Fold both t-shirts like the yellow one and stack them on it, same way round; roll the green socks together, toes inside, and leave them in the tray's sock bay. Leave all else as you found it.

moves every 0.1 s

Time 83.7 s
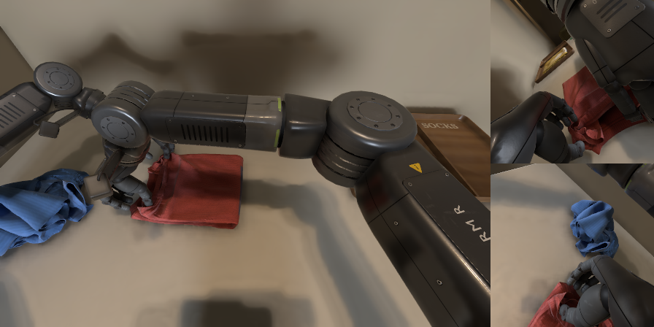C549 R447595306517598500402517499033t515523624i521571625m504571625r487572622l472574609e546545299 L448595341517598501402517500033t515477624i521429625m504429625r488429622l472427609e393559273 E500536

R489486499500500512500 L489486499500500512500i500498500e496486498
R493479499500500510500t501497500i500503500m500503500r500503500l500503500e482498495 L493478499500500510500t500503500i500497500m500497500r500497500l500497500
R497470499500500508500t501497500i500503500r500503500e482487494 L496470498500500508500t501503500i500497500r500497500l500497500
R499466499500500507500i500502500e481477493 L499466499500500506500m500498500
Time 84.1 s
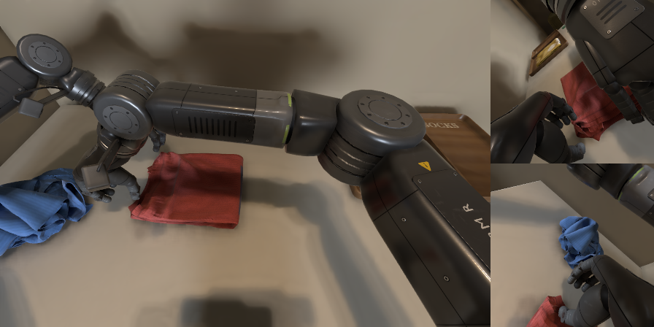C549 R442587306503600500400503499040t515520624i521574625m504574625r487575622l472577609e548543299 L444587341503600501400503500039t515480624i521426625m504426625r487425622l472423610e394551274 E500536

R501477498e479482493 L501477499500500504500
L501490499t500501500
L501500499
R501501499
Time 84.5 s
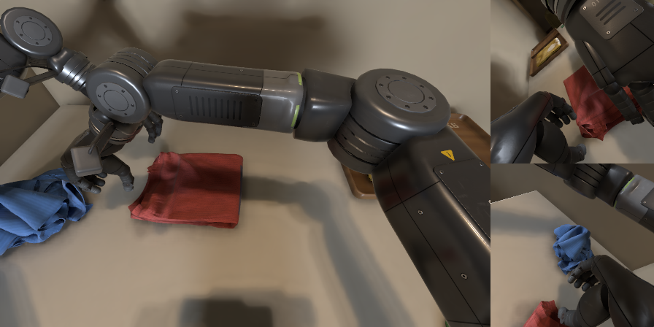C549 R442581306500600500400500499041t515519624i521575625m504575625r487576622l472577609e550538299 L443581341500600500400500500042t515482624i521425625m504425625r487424622l472422610e395548275 E500536

hold
hold
hold
hold
R501501499
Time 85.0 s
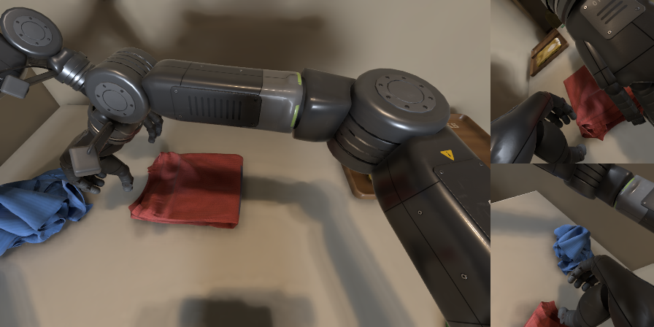C549 R442581306500600500400500499041t515519624i521575625m504575625r487576622l472577609e549538299 L443581340500600501400500500042t515482624i521425625m504425625r487424622l472422610e395548275 E500536

hold
hold
hold
R510497497500501500500
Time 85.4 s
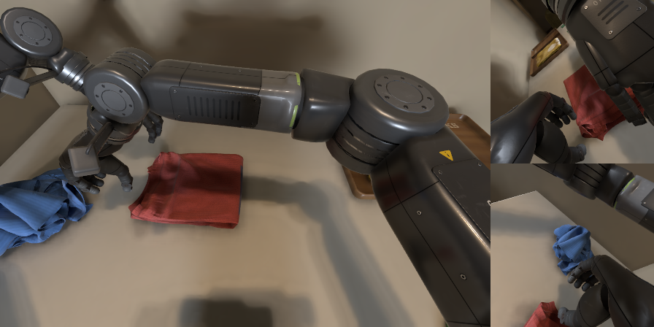C549 R442581306500600500400500499041t515519624i521575625m504575625r487576622l472577609e549538299 L443581340500600501400500500042t515482624i521425625m504425625r487424622l472422610e395548275 E500536

R518495495
R523493495
R524493495500501500500m500501500l500501500
R525492494500502500500
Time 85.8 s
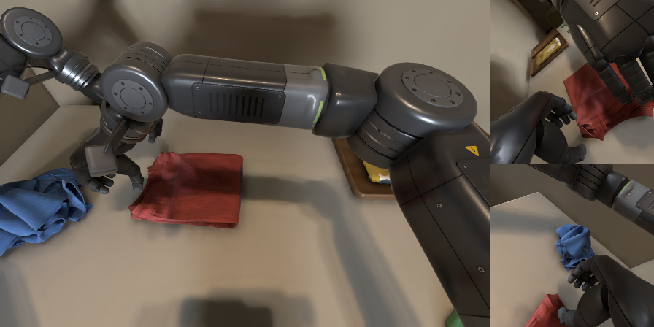C549 R449578304500600500400500500042t515519624i521575625m504575625r487576622l472578609e557536300 L443581340500600501400500500042t515482624i521425625m504425625r487424622l472422610e394548275 E500536

R526492494500502500500
R527492494500502500500
R529492494500502500500t500499500i500501500e503490498
R530492494500503500500
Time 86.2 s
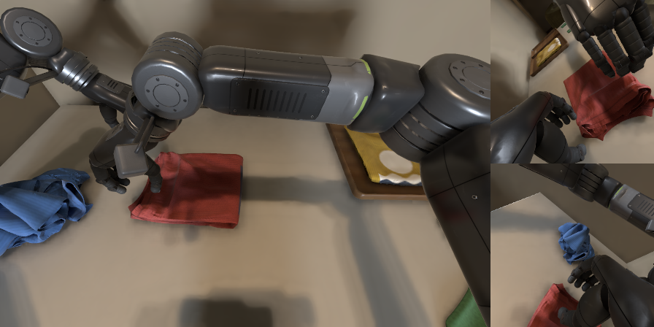C549 R459575302500600500400500503042t515518624i521575625m504576625r487576622l472578609e567534300 L443581340500600501400500500042t515482624i521425625m504425625r487424622l472422610e394548275 E500536

R531493494500503500500r500501500
R532494494500503500500
R534494494500503500500m500501500l500501500
R535495494499503500500 L506499499
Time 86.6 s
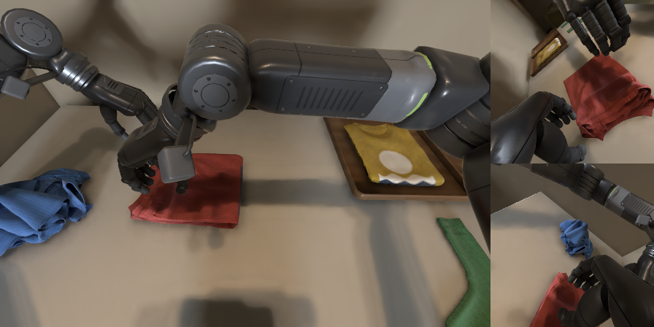C549 R471572300499600501400499508043t515518624i521576625m504576625r487577622l472578609e580532298 L443581341500600501400500500042t515482624i521425625m504425625r487424622l472422610e394548275 E500536

R536495494499503500500t500499500 L510497498
R536496495500504500500e508492496 L514496498500501501500
R537495495500505499500i500501500e510490495 L515497497
R538495495500506499500e510490494 L516498497
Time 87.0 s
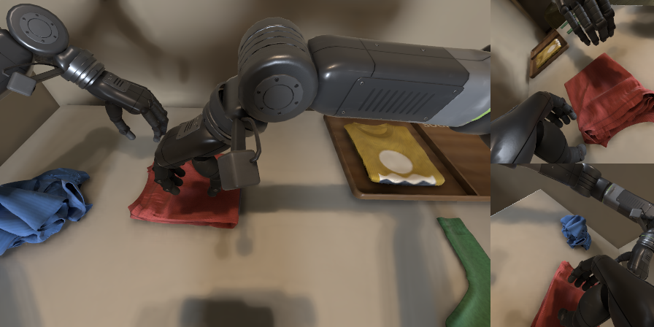C549 R485569298500600501401500513044t515517624i521576625m504577625r487577622l472579609e593530294 L447579340499600501400499500042t515482624i521425625m504425625r487424622l472422610e396547277 E500536

R539496495500506500500t500499500m500501500r500501500l501501500e513493493 L516498497
R540496495500506500500e513493492 L517497497500500501500
R541496494499506500500i500501500e514494491 L517498496
R542496495499507500500 L518498496
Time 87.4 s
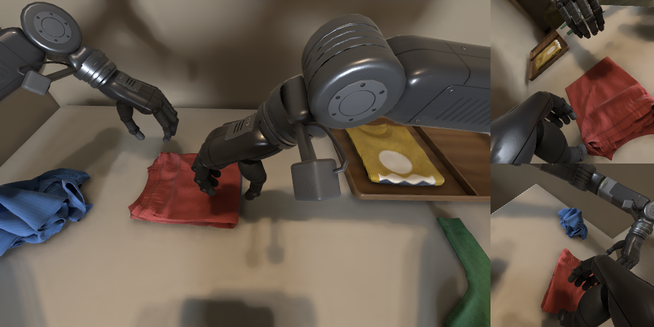C549 R500568296500600501402500522046t515516624i521577625m504578625r487578622l473580609e608531287 L453579339498600500400498500042t515482624i521425625m504425625r487424622l472422610e397547278 E500536

R542497495500507500500t500499500m500501500r500501500l500501500 L519499495500501501500i500499500
R542497495500508500500 L519499495
R542497496500508500500i500501500 L520499495500500501500
R542497496499509500500 L520499495500500501500
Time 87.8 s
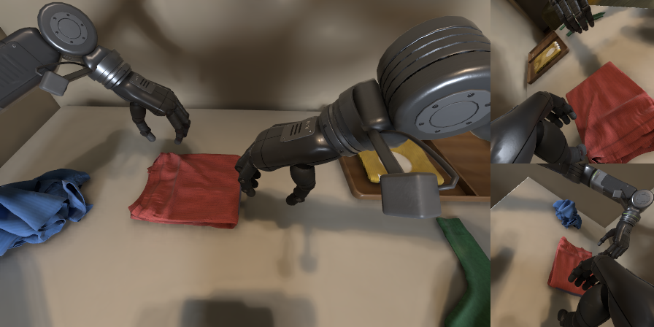C549 R516566294499600501406499533047t515516624i521578625m504578625r487579622l473581609e622533276 L460578338497600500400497501042t515482624i521424625m504425625r487424622l472422610e399547281 E500536

R542498496499508500500t500499500m500501500r500501500l500501500e513495485 L520499495t500501500m500499500r500499500l500499500
R543499496500508499500 L520500494500500501500
R543499497500509499500i500501500 L520500494500500502500
R542499498500509500500 L520500494
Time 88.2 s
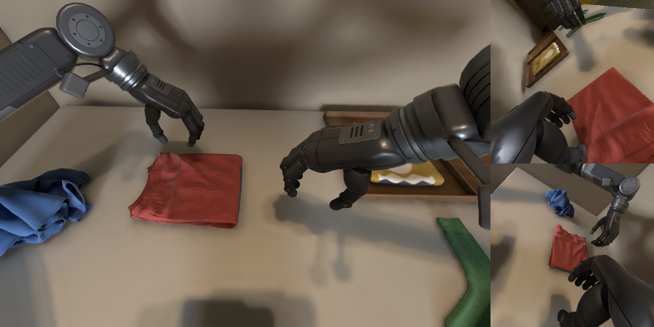C549 R532565293500600501410500544049t515515624i521579625m504579625r487579622l473582609e634536261 L467578336495600500400495501043t515482624i521424625m504424625r487423622l472421610e402546283 E500536

R542500498499509500500t500499500m500501500r500501500l500501500 L520500494500501501500
R541501497499509500500 L521502493500501501500e496501497
R541501497500509500500t500499500i500501500 L520503493
R540501498500510500500 L519503492500500502500
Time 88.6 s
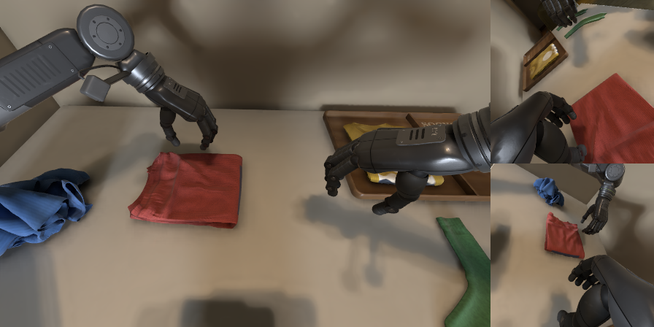C549 R548565292499600500417499555050t515514624i521579625m504580625r487580622l473582609e642541246 L475578333494600501400494502044t515483624i521424625m504424625r487423622l472421610e405545285 E500536

R539501498500510500500t500499500r501501500l500501500 L519504492
R539502498500510499500 L519505492500500502500
R538502498500510499500t500499500i500501500m500501500r500501500 L519507492
R537501498499510500500 L518507491500501501500
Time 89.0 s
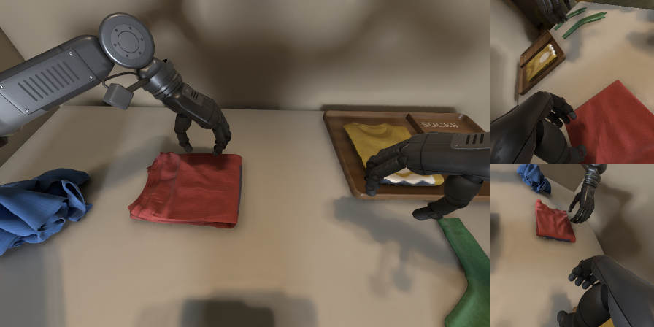C549 R563565291500600501425500567052t515513624i521580625m504580625r488581622l472583609e646545231 L482580330492600501400492502044t515483624i521424625m504424625r487423622l472421610e408545288 E500536

R536501498499510500500t500499500r500501500 L517508492500501501500
R535501498500510500500 L517508491500500502500
R534501499500510500500m500501500l500501500 L516508491500500502500t500501500i500499500m500499500r500499500l500499500
R532502499500510500500 L515508492
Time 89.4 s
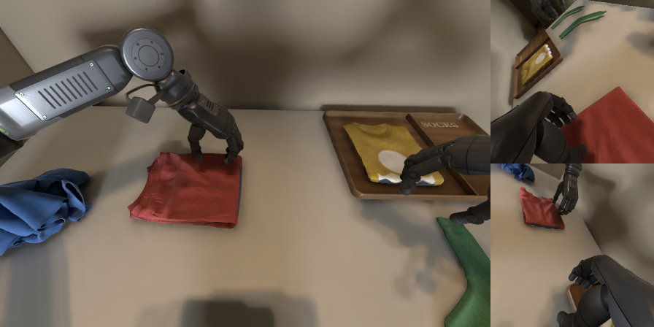C549 R576565291499600500436499577053t515513624i521581625m504581625r488582622l472584609e647549219 L488583327489599501401489502044t515483624i521424625m504423625r487423622l472421610e411546290 E500536

R531502499500509500500t500499500i500501500r500501500 L515508492500501501500e492503495
R529502498500509500500 L514508492
R529501498499509500500 L513507492500500501500
R527502499499509500500e502501508 L512509492500500501500
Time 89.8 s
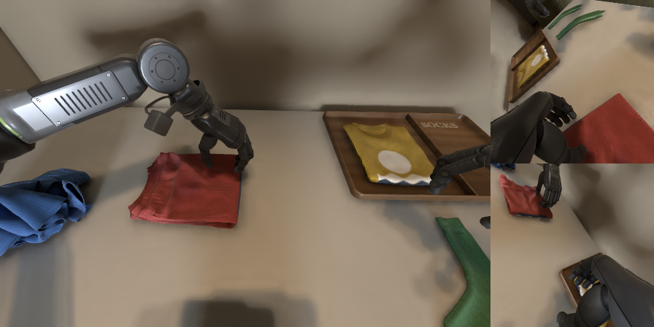C549 R586565290499600501445499584054t515512624i521581625m504582625r488582622l472584609e646551211 L493585325488599501401488503045t515483624i521423625m504423625r487422622l472421610e414546291 E500536

R526501500500508500500e501502509 L512508493500500502500
R524501500500508499500 L511508493
R522501499500507499500 L510506494
R514502499500504500500
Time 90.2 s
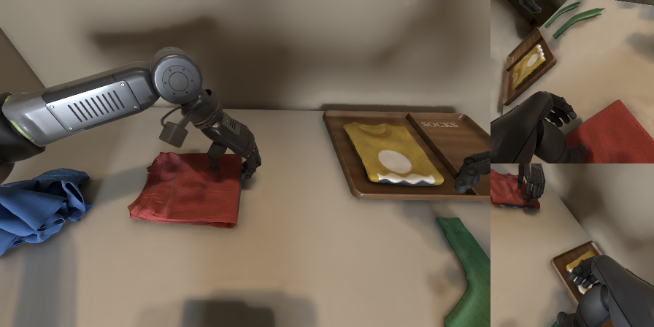C549 R596565290500600500456500590055t515512624i521582625m504582625r488582622l472584609e645554207 L497588322486599501401486503045t515483624i521423625m504423625r487422622l472421610e416546292 E500536

R507501499 L503502498
hold
hold
hold
L502504499
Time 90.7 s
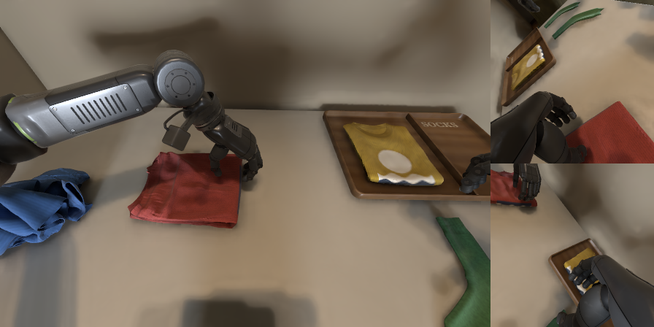C549 R598565290500600500457500590055t515512624i521582625m504582625r488582622l472584609e645554206 L497589321487599501401487503045t515483624i521423625m504423625r487422622l472421610e416546292 E500536

L502508499
L502512499
L502512500
L502513499500500499500
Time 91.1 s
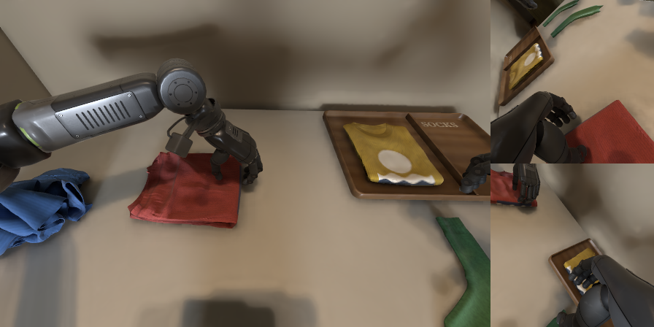C549 R598565290500600500457500590055t515512624i521582625m504582625r488582622l472584609e645554206 L498593321486599501401486503045t515483624i521423625m504423625r487422622l472421610e416548292 E500536

L502513499
L501513499500500499500
L501512500
L502511500500500499500
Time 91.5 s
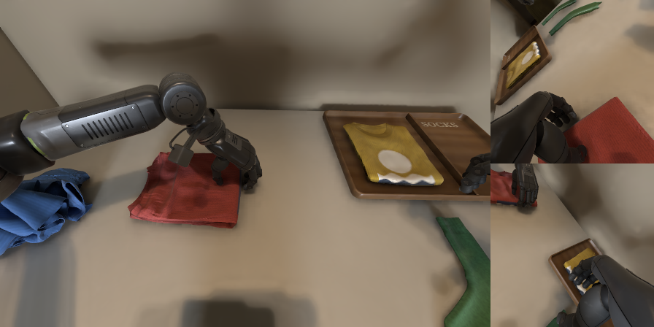C549 R598565290500600500457500590055t515512624i521582625m504582625r488582622l472584609e645554206 L498597321488599501401488503045t515483624i521423625m504423625r487422622l472421610e415552292 E500536

L502510499
L501510499e483505490
L501508499500500499500
L501506500
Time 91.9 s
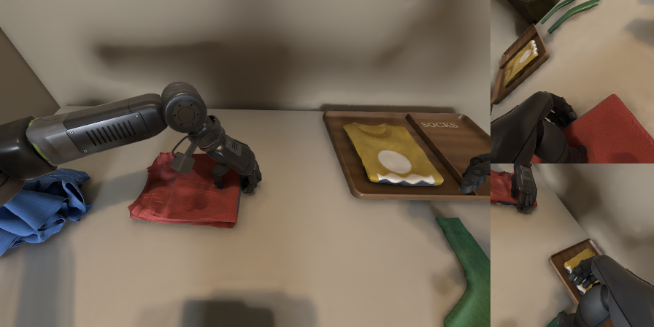C549 R598565290500600501457500590055t515512624i521582625m504582625r488582622l472584609e645554206 L498601321489599501401489503045t515483624i521423625m504423625r487422622l472421610e415553292 E500536

L501506499
hold
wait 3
Li500499501
Lt500498500r500504500l500503500
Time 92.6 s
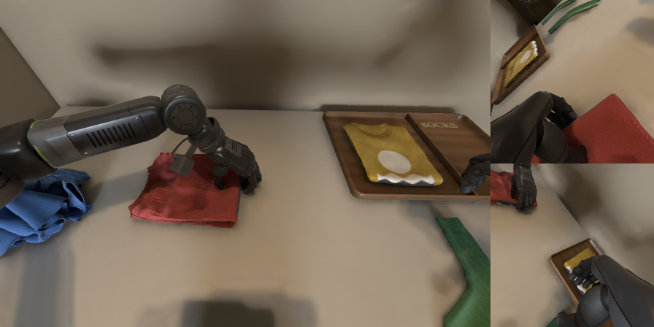C549 R598565290500600500457500590055t515512624i521582625m504582625r488582622l472584609e645554206 L498602321490599501401490503045t515484624i521424625m504423625r487422622l472421610e414554292 E500536

L500503500t501491499i500503500m500502500r500506500l500505500
L499504500t501484498i500507499m500504499l500505500
L498504500t502477495i500512498m500507499l500504500
L498503499t501480495i500512498m500507499r500503500l500503500
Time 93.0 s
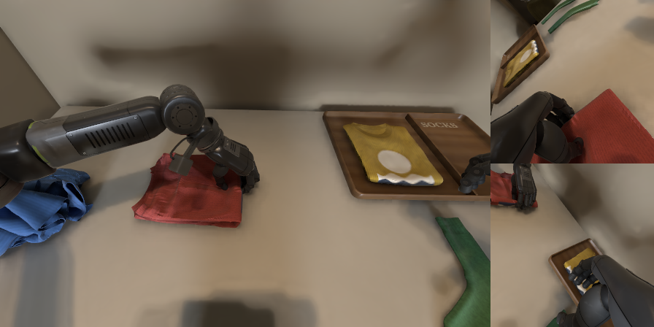C549 R598565290500600500457500590055t515512624i521582625m504582625r488582622l472584609e645554206 L497602321490599501401490503023t516468622i521432624m504428624r487428622l472426610e414554292 E500536

L498503499t502481495i499511498m500507499r500504500l500504500
L499502499t501487496i499508498m500507499r500506500l500505500
L499502499t501492498i500506499m500506499r500506500l500506500
L499501499t501493498i500507498m500505499r500506500l500506500
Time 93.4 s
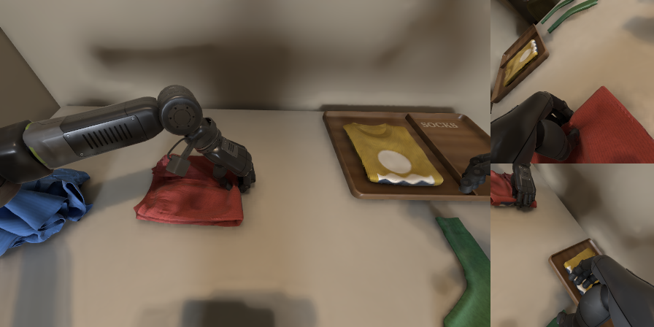C549 R598565290500600500457500590055t515512624i521582625m504582625r488582622l472584609e645554206 L496602321490599501401490503005t516457619i521438623m504436623r487435622l472433610e413554291 E500536

L499501499t501495499i500506499m500503500
L499502499t501492498i500508498m500504500r500504500l501503500
L498502499i500509498l501502500
Lt501491496i500510497m500505499r500503500l500503500
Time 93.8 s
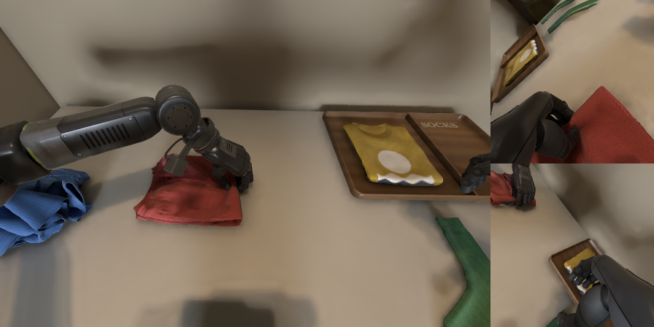C549 R598565290500600500457500590055t515512624i521582625m504582625r488582622l472584609e645554206 L495602321490599501401490503002t516456620i521438624m504438624r487439622l473437610e412554291 E500536

L498502499t501490496i499511497r500503499l500503500
L498502500m500505499
L498502500t501489496i500512497
L498502500r500502500l500502500
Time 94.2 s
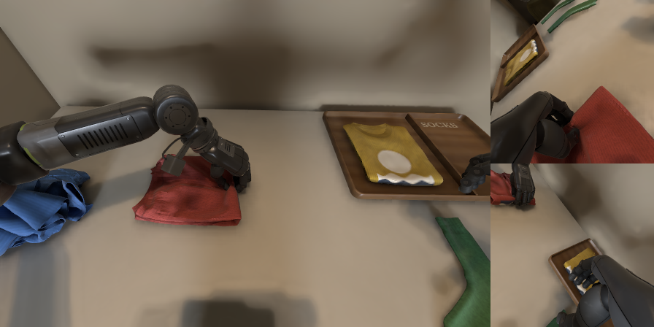C549 R598565290500600500457500590055t515512624i521582625m504582625r488582622l472584609e645554206 L495602321490599501401490503002t516456620i521439625m504440624r487441621l473439610e412554290 E500536

L498503499t501488495i500513496m501505498
L498503499t501487495m501506498r500503500l500502500
L498503499
L498503499
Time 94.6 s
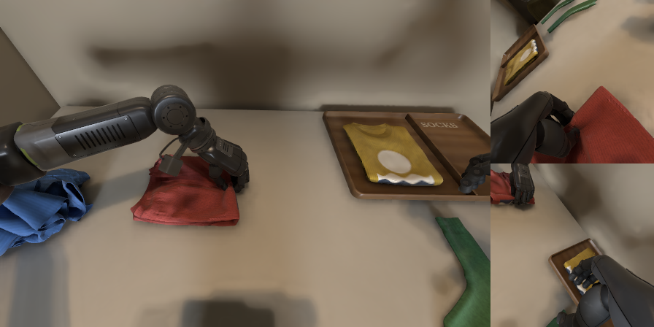C549 R598565290500600500457500590055t515512624i521582625m504582625r488582622l472584609e645554206 L494602321490599501401490503001t517456621i521438625m504440624r487443622l473441610e411554290 E500536

Lt501486494i499514495l500501500
Lm500506498r500501500
hold
hold
L500503500r500501500l500501500
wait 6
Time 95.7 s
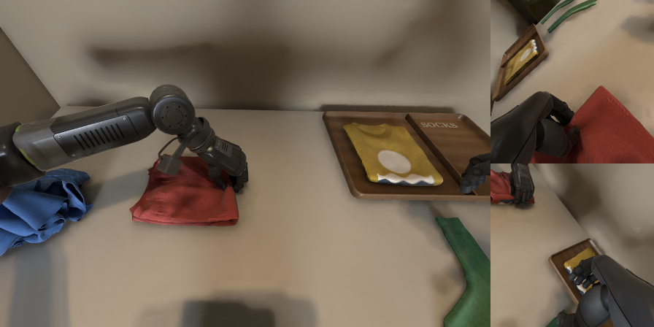C549 R598565290500600500457500590055t515512624i521582625m504582625r488582622l472584609e645554206 L493602321490599501401490503001t517456621i521438625m504440625r487444622l472443610e411554290 E500536

hold
hold
hold
hold
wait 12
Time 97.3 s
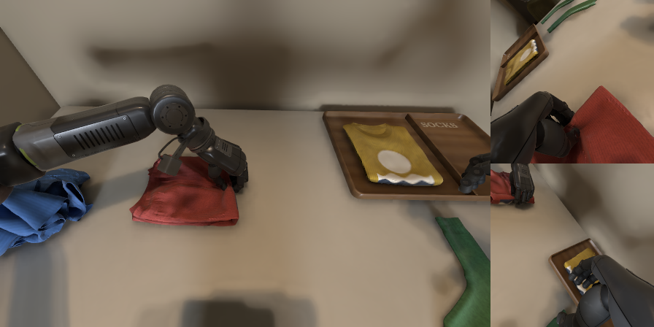C549 R598565290500600500457500590055t515512624i521582625m504582625r488582622l472584609e645554206 L493602321490599501401490503001t517456621i521438625m504440625r487444622l472443610e411554290 E500536

hold
hold
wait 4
L500499499
L500494499
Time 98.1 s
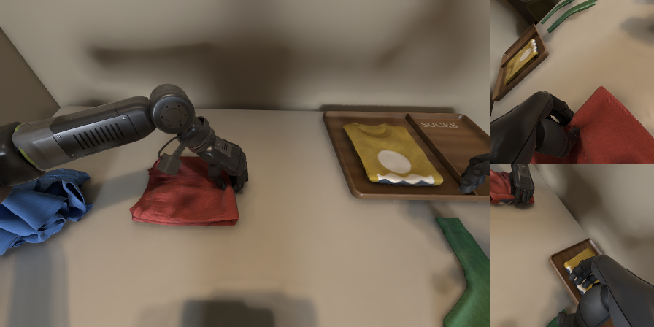C549 R598565290500600500457500590055t515512624i521582625m504582625r488582622l472584609e645554206 L493601321490599501401490503001t517456621i521439625m504441625r487444622l472443610e411554290 E500536

L500489499m500506498r500501500
L501487500
L501485500i499514495
L500484499t501485493m501506497r500501500
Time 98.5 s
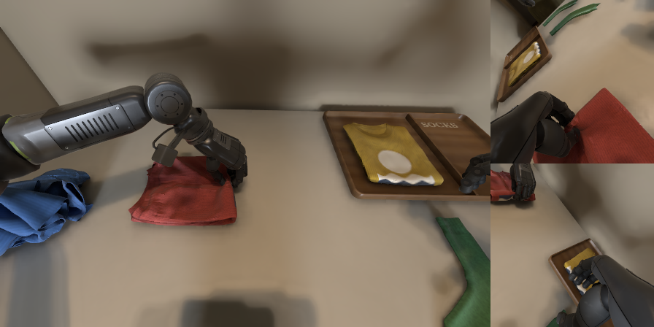C549 R598565290500600500457500590055t515512624i521582625m504582625r488582622l472584609e645554206 L493596321490599501401490503001t516456621i520439625m504441625r487445622l472443610e411552290 E500536

L499483499i500515495l500501500
L499483499e484493490
L498483500e484493490
L498482500500500499500e483495489
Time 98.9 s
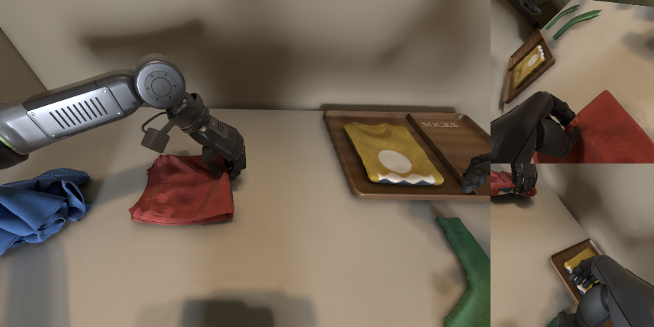C549 R598565290500600500457500590055t515512624i521582625m504582625r488582622l472584609e645554206 L492588321490599501401490503001t517456621i522440625m504441625r487445622l472444610e410547289 E500536

L497482500m500506497
L496483499500500499500t501484493
L495484500500500499500
L495484500500500498500
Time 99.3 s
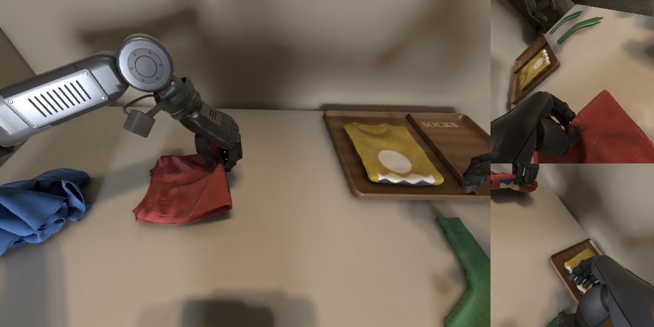C549 R598565290500600500457500590055t515512624i521582625m504582625r488582622l472584609e645554206 L490581321492600501400492503001t517456621i522440625m504441625r487445622l472444610e409545288 E500536

L495486500r500501500
L495487500500500498500m500507498
L496488500
L496490500499500499500
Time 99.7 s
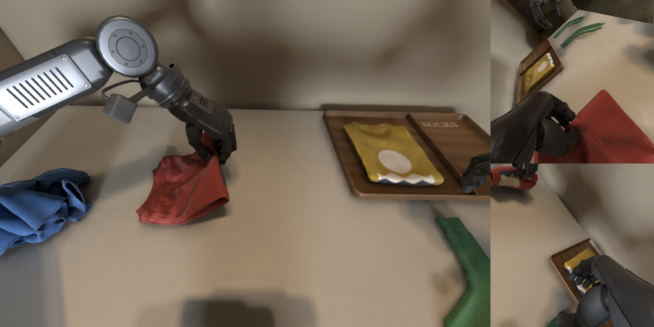C549 R598565290500600500457500590055t515512624i521582625m504582625r488582622l472584609e646554206 L487576321494600501400494503000t517457622i522440625m503442625r487446622l472444610e407544287 E500536

L498494499t501483493l500501500
Li499515495m501506497
Lr500501500
Lt501483492m501507497
Lt501482492i498516494l500501500
Lr500501500
hold
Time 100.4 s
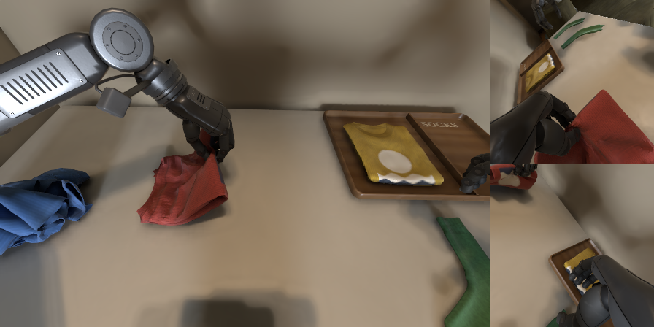C549 R598565290500600500457500590055t515512624i521582625m504582625r488582622l472584609e646554206 L487575321494600500400494503000t517456622i521440626m504442625r487447622l472445610e407543287 E500536

hold
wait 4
L498495500500500499500
L494489500
L491485500501500499500
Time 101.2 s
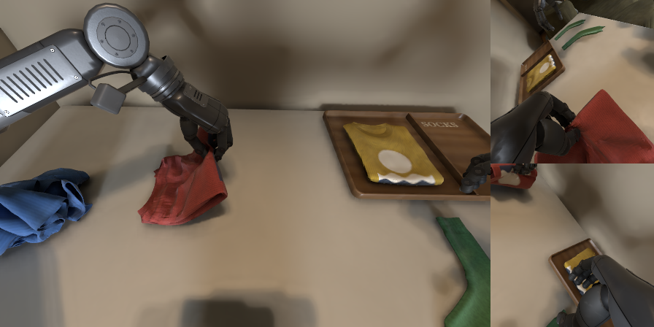C549 R598565290500600500457500590055t515512624i521582625m504582625r488582622l472584609e645554206 L485573321495600500400495503000t517456622i521440626m504442625r487448622l472446610e406543286 E500536

L491485499500500499500e480497484
L491484500500500499500
L491483500500500499500
L492482500500500499500
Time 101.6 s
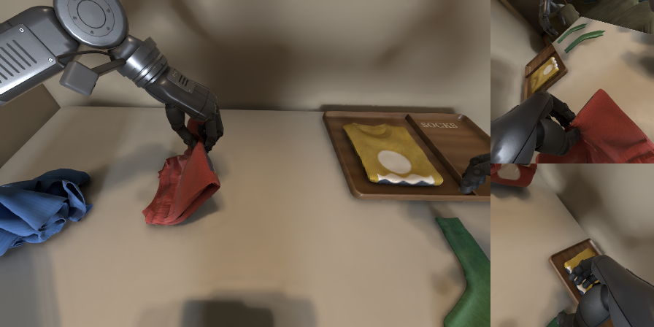C549 R598565290500600500457500590055t515512624i521582625m504582625r488582622l472584609e646554206 L481567322497600500400497503000t517456622i521440626m504442625r487448622l472446610e404540284 E500536

L492482500500500499500
L493481501500500499500
L494480501500500499500
L496479500500500499500
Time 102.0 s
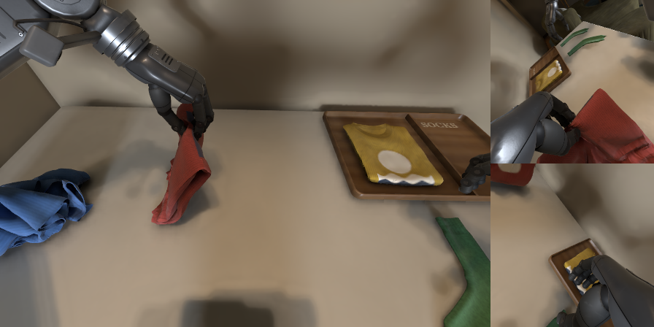C549 R598565290500600500457500590055t515512624i521582625m504582625r488582622l472584609e646554206 L478559322499600501400499503000t517456622i521440626m504442625r487448622l472446610e403538283 E500536

L497478500500500499500
L498476501500499499500
L498473501500498499500e490492490
L499471502500496498500e490492490
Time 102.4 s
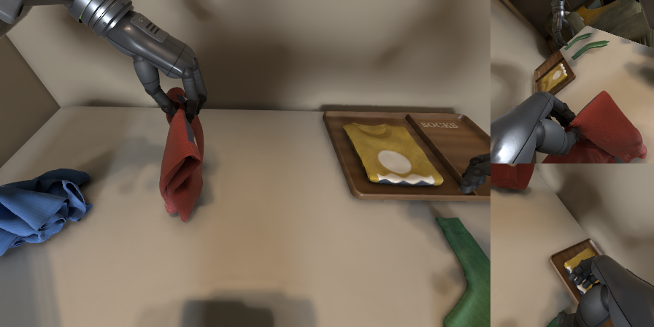C549 R598565290500600500457500590055t515512624i521582625m504582625r488582622l472584609e646554206 L476549322501600500400501502000t517456622i521440626m504442625r487448622l472446610e404534283 E500536

L499470502500495498500e490493490
L500473502500494499500e491494491
L500476502500493499500e489494489
L501484502500493499500
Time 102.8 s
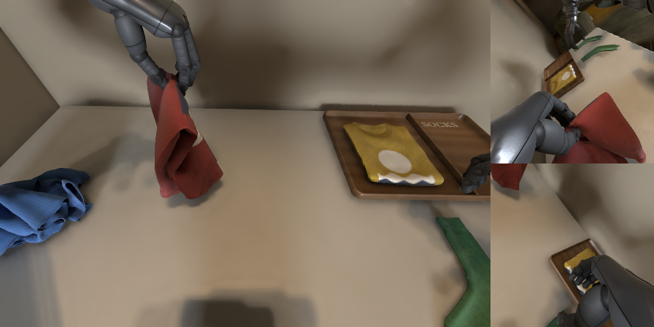C549 R598565290500600500457500590055t515512624i521582625m504582625r488582622l472584609e646554206 L476538323503600501400503494000t517456622i521440626m504442625r487448622l472446610e405528282 E500536

L502490502500494498500
L503495503500493498500
L505495503500493499500
L507495503500493499500
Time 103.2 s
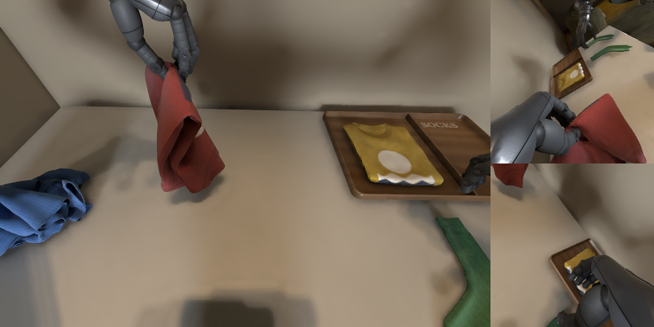C549 R598565290500600500457500590055t515512624i521582625m504582625r488582622l472584609e646554206 L476535325505600501401505484000t516456622i521440626m504442625r487448622l472446610e405527281 E500536

L509496503501493499500
L510496503501492498500
L512496502501491499500
L513496503500491499500
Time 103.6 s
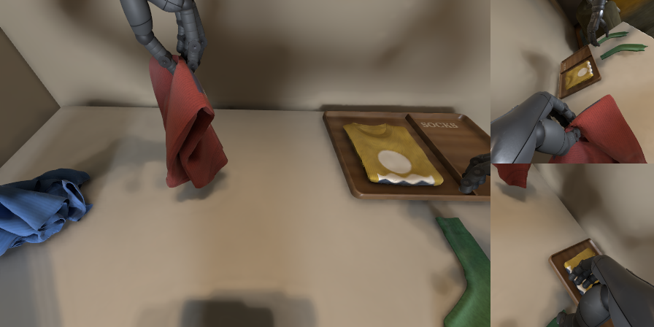C549 R598565290500600500457500590055t515512624i521582625m504582625r488582622l472584609e646554206 L480533326507600502404507474000t516456622i521440626m504442625r487448622l472446610e406525281 E500536

L515497503500491499500
L516498503500491498500
L517498503501491499500
L517497503501491499500e490500492
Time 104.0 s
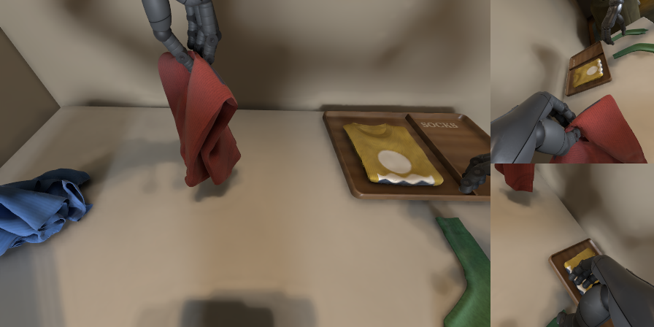C549 R598565290500600500457500590055t515512624i521582625m504582625r488582622l472584609e646554206 L485532328508600503408509462000t516456622i521440626m504442625r487448622l472446610e408523282 E500536

L518497503501490499500e490497491
L518498503501490498500e491499493
L519498503501490498500
L518499503501491498500
